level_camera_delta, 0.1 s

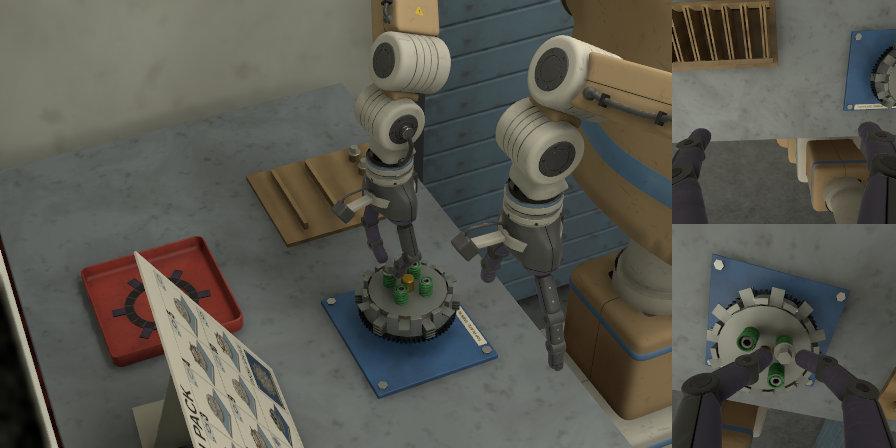R 44 1004 1122, 1 100 0, -57 0 82, 19, tips 0 -18 146, 0 18 147. L 181 879 890, 0 100 0, -39 0 92, 126, tips 0 75 146, 0 -74 147. Base. Camera 1128, -2 64 77, 100 3 0

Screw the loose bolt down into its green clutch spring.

R500500500500444500490t500505500i500495500 L500500500 B500500500
